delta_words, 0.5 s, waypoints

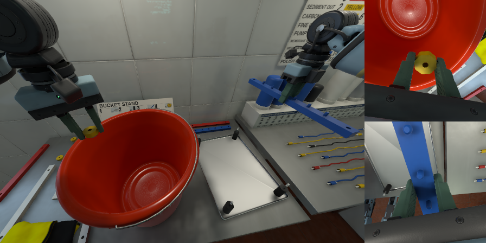R 389 225 401, 0 100 0, 96 0 27, 28. L -229 211 218, 0 100 0, -80 0 -60, 31. Base. Head 0 40. Camera 618, 0 64 77, 100 0 0

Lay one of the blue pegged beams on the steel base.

R right 5 down 195 near 10 cw 1 close 8 L right 0 close 10 B500500500
